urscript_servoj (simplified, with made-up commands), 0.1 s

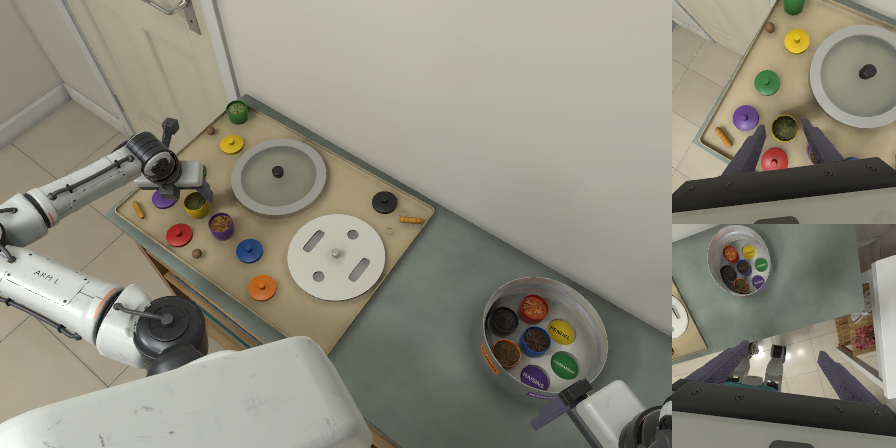R joints 119 31 -79 88 -64 115 -114, 416 -144 1155, 0 0 -100, 0 -100 0, 128. L joints 79 135 -93 114 79 -63 45, 151 674 866, 15 28 -95, 88 -47 0, 68. Torso joints 318. Base. Camera 155 -80 1808, 22 48 -85, 89 -46 -3
right: servoj([2.0719, 0.5350, -1.3745, 1.5406, -1.1119, 2.0081, -1.9874])
right: rq_move(0)
left: servoj([1.3767, 2.3536, -1.6286, 1.9818, 1.3874, -1.1005, 0.7797])
left: rq_move(120)
set_torso([0.318])
set_base([0.000, 0.000, 0.0000])

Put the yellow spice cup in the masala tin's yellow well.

left: servoj([1.3767, 2.3491, -1.6347, 1.9807, 1.3830, -1.0956, 0.7845])
set_base([0.000, 0.000, 0.0004])
